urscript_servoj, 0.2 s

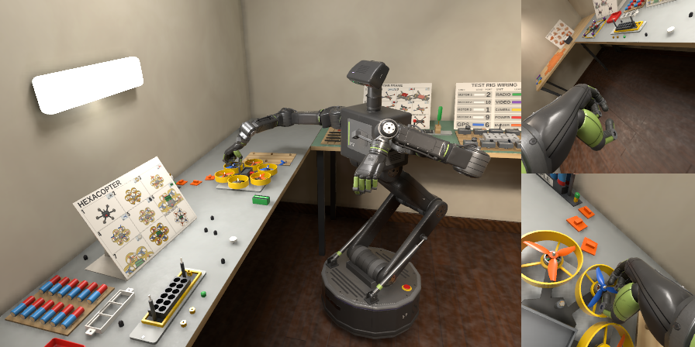R joints 77 64 -75 90 52 -81 71, 549 -443 861, -3 3 -100, 72 -69 -4, 7, tips 17 31 106, 18 63 108, 6 44 74, -10 40 66, -21 39 59. L joints 102 86 -75 123 -105 92 -126, 400 398 1007, 0 0 -100, -94 -35 0, 7, tips 17 -31 106, 18 -63 108, 6 -43 74, -10 -41 66, -21 -39 60. Torso joints 317. Base. Camera 1157 1283 1590, -37 -84 -39, -90 43 -8
servoj([1.3512, 1.1142, -1.3138, 1.5732, 0.9079, -1.4130, 1.2408]) # right
rq_move(235) # right
set_thumb([0.017, 0.031, 0.106]) # right
set_index([0.018, 0.063, 0.108]) # right
set_middle([0.006, 0.044, 0.074]) # right
set_ring([-0.010, 0.040, 0.066]) # right
set_little([-0.021, 0.039, 0.059]) # right
servoj([1.7876, 1.5042, -1.3129, 2.1473, -1.8346, 1.5981, -2.2030]) # left
rq_move(235) # left
set_thumb([0.017, -0.031, 0.106]) # left
set_index([0.018, -0.063, 0.108]) # left
set_middle([0.006, -0.043, 0.074]) # left
set_ring([-0.010, -0.041, 0.066]) # left
set_little([-0.021, -0.039, 0.060]) # left
set_torso([0.317])
set_base([0.000, 0.000, 0.0000])

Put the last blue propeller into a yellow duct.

servoj([1.3663, 1.1547, -1.3388, 1.5805, 0.9592, -1.2988, 1.0886]) # right
rq_move(227) # right
set_thumb([0.017, 0.029, 0.106]) # right
set_index([0.017, 0.065, 0.108]) # right
set_middle([0.006, 0.044, 0.073]) # right
set_thumb([0.018, -0.031, 0.106]) # left
set_middle([0.006, -0.043, 0.075]) # left
set_ring([-0.010, -0.041, 0.067]) # left
set_base([0.000, 0.000, -0.0001])
